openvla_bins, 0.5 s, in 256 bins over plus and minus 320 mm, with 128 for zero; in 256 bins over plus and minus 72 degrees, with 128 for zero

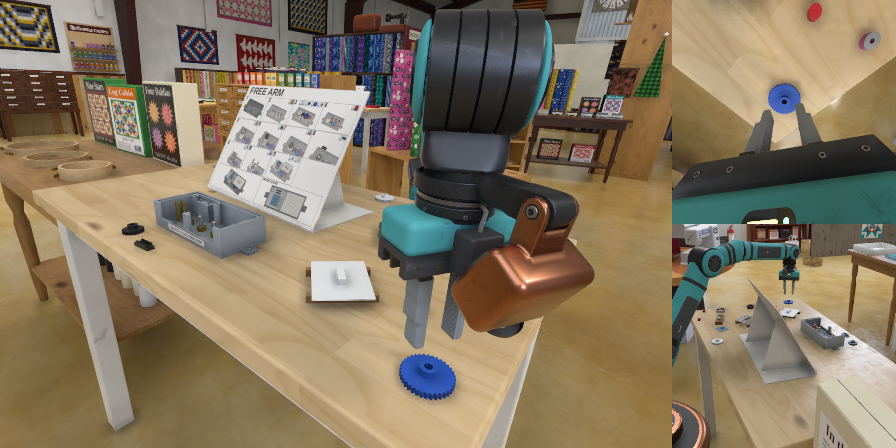R 94 99 346, -3 93 37, 93 -10 34, 32. Base. Camera 277, 4 -93 -36

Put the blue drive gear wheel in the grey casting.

128 128 128 128 128 128 74 128 128 128
